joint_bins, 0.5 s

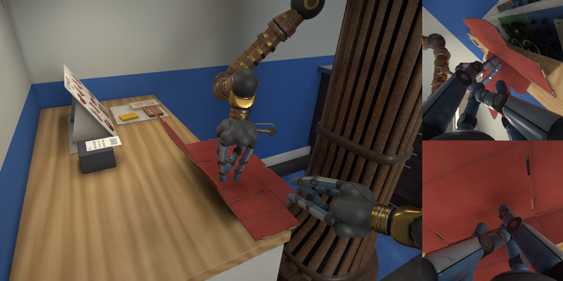R joints 32 43 -85 114 40 -105 49, 565 16 905, 13 5 -99, 93 35 14, 0, tips 0 29 159, 24 5 188, -1 36 190, -33 3 190. L joints 107 49 -115 109 116 -66 -85, 482 239 935, 17 -93 -31, -11 30 -95, 0, tips 0 -29 159, 32 -5 190, -1 -37 190, -24 -3 188. Torso joints 417. Base. Camera 950 608 1382, -41 -79 -46, -89 46 1

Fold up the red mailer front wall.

130 126 122 122 125 135 126 0 128 128 128 128 128 128 128 128 128 128 128 128 130 168 62 126 202 157 28 0 128 128 128 128 128 128 128 128 128 128 128 128 127 128 128 128
